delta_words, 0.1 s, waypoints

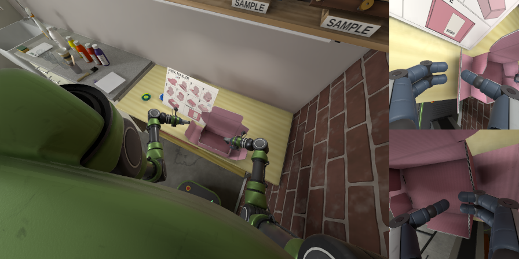R 234 852 333, -24 93 26, 85 34 -41, 14, tips 0 -16 129, 12 15 130, -12 16 131. L -60 819 485, 58 76 30, 80 -46 -38, 20, tips 0 19 129, 12 -18 130, -12 -18 131. Base. Camera 916, 0 89 46, 100 0 0

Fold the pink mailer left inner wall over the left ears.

R left 2 down 6 near 2 tipaway 1 open 4t500500500i500503502m500506503 L down 60 tipnear 1 ccw 2 tipright 8 open 10t500505500i500495500m500494500 B500500500
